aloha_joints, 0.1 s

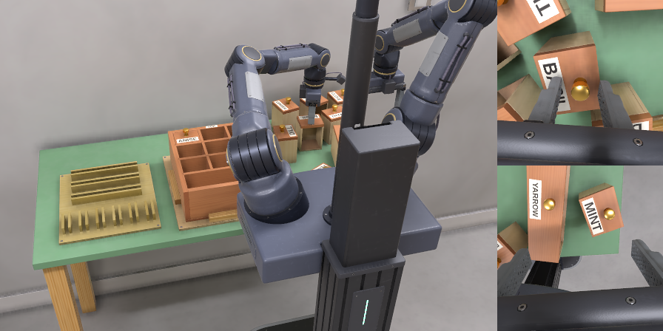R joints 6 2 5 126 -26 54 14, 320 -258 245, 0 0 -100, 1 -100 0, 110. L joints -14 82 46 57 -66 77 -48, 529 -128 115, 0 1 -100, -94 35 0, 40. Torso joints 575. Base. Camera -1039 509 1147, 78 -21 -59, -26 -97 0
[-0.244, 1.433, 0.799, 0.996, -1.157, 1.349, -0.839, 0.36, 0.110, 0.043, 0.087, 2.204, -0.446, 0.936, 0.243, 1.00, 0.575, 0.000, 0.000, 0.000]

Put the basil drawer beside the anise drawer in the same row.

[-0.247, 1.433, 0.800, 0.993, -1.155, 1.352, -0.840, 0.00, 0.110, 0.044, 0.087, 2.204, -0.446, 0.936, 0.243, 1.00, 0.575, 0.000, 0.000, 0.000]
